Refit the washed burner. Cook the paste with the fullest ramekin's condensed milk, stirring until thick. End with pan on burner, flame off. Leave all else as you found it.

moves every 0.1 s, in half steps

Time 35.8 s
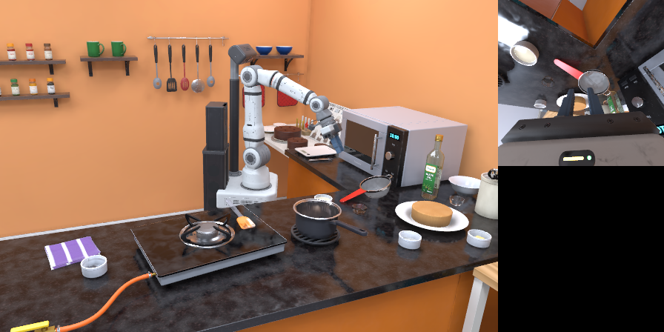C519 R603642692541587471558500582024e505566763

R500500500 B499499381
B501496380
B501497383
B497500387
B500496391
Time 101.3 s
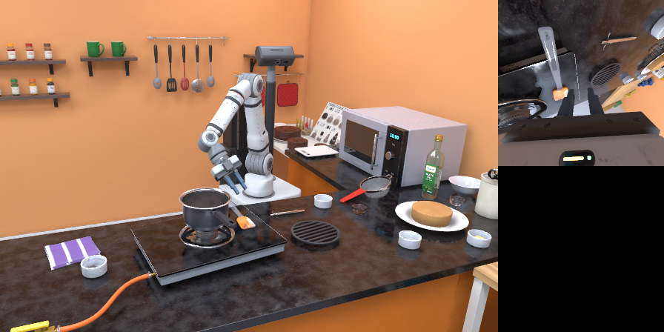C519 R497657615558573463578465552025e502569709

R550504510488450531500
R549508513490448530500
R546512516491448529500
R543518518491446529500
R543520521493446528500
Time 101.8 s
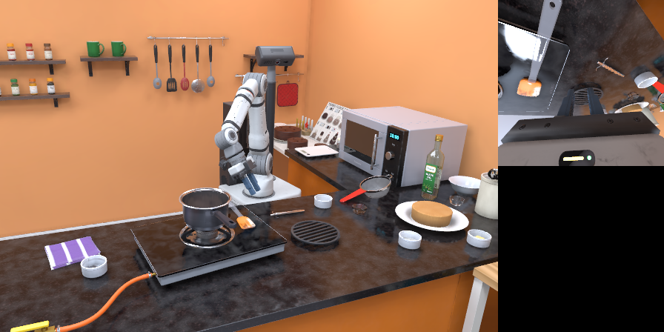C519 R510660619549586482548491587025e507569709

R541522522493446525500
R538526522495444524500
R535528524495444524500
R532528523497444522500
R529530526498446521500
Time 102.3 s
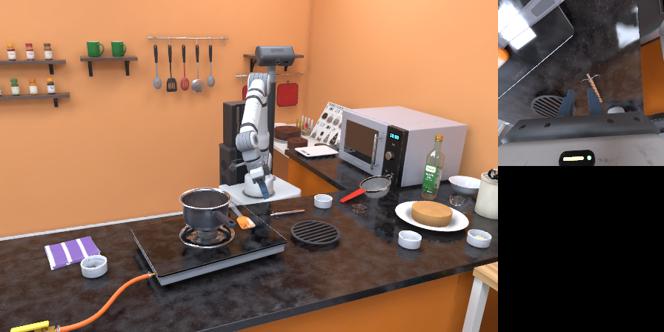C519 R520667625533594500498501600025e512569708

R523548521499452518500
R518564514499462513500
R510564507500480507500
R502554503500494503500
R498532501
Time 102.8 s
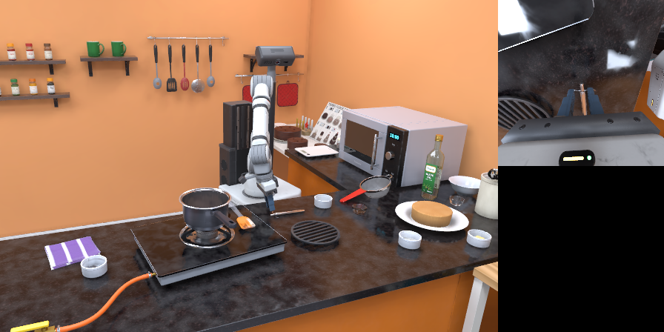C519 R524682629522597507470500595025e514571701

hold
hold
hold
hold
hold
R500504500
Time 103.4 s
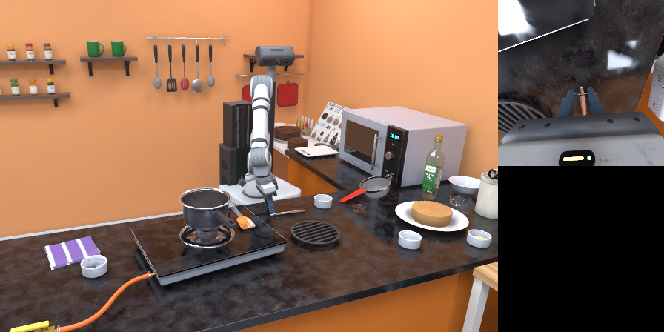C519 R524684629522597507470500595025e514571701

R500508500
R500512500
R500512500
R500512500
R500510500
